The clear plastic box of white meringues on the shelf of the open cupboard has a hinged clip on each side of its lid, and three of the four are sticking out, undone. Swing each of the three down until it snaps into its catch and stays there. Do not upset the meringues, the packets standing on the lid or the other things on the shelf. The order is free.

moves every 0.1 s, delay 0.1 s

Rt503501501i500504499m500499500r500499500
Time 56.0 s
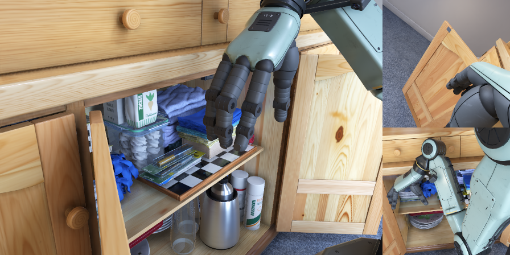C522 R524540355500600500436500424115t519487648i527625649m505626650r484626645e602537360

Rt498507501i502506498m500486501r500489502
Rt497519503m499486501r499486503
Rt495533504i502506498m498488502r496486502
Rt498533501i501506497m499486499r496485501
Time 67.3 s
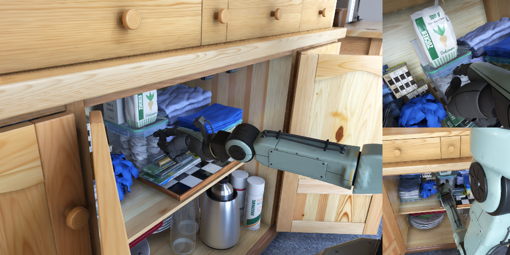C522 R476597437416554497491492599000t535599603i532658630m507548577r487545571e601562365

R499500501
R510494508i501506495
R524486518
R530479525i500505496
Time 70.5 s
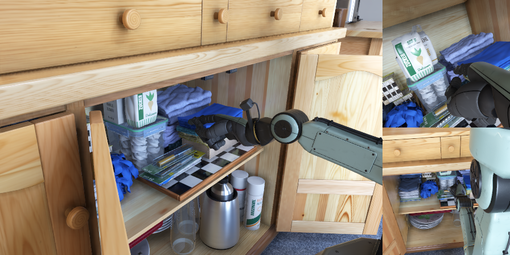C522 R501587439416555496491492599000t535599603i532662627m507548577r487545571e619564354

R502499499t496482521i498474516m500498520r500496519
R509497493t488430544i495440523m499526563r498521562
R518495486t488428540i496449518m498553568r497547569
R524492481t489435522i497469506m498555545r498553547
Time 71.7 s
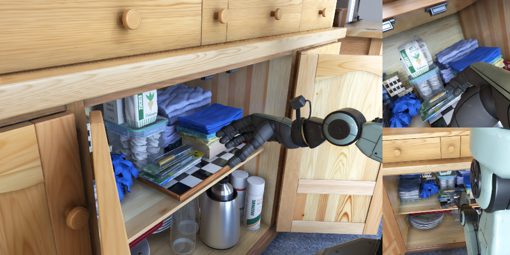C522 R522581421416555496491492599112t519490648i527623650m505622650r484622646e639560336

R499500500
hold
hold
hold
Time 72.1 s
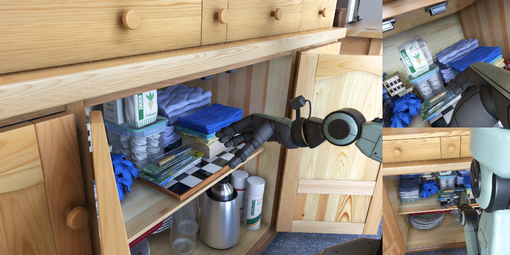C522 R522581421416554496490492599115t519487647i527621650m505625650r484626646e639560336

hold
hold
hold
hold
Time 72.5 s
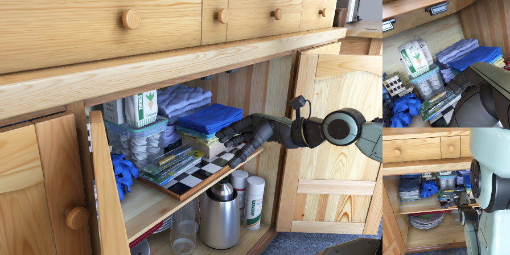C522 R522581421416554496490492599115t519487647i527621650m505625650r484626646e639560336

done
